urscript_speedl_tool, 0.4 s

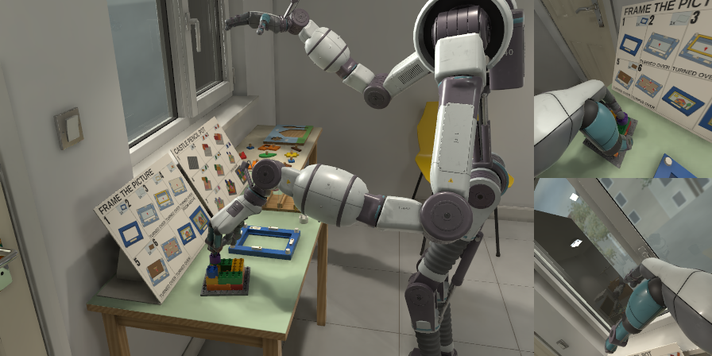R -93 162 1892, -51 21 -83, -86 -19 48, 119, tips 21 -14 152, 30 130 154, 6 130 155. L -143 682 1159, -17 94 29, 74 -8 67, 25, tips 21 -26 153, 23 -88 154, 9 -55 91. Camera 1510, -1 38 92, 100 3 0

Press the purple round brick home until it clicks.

speedl(in_tool([0.000, 0.000, 0.001, 0.00, 0.00, 0.00]), a=5) # right
rq_move(0) # right
set_thumb([0.000, 0.000, 0.000]) # right
set_index([0.000, 0.000, 0.000]) # right
set_middle([0.000, 0.000, 0.000]) # right
speedl(in_tool([-0.014, -0.005, 0.036, 0.00, 0.00, 0.00]), a=5) # left
rq_move(200) # left
set_thumb([0.000, 0.000, 0.000]) # left
set_index([-0.001, -0.004, 0.001]) # left
set_middle([0.000, 0.003, 0.005]) # left
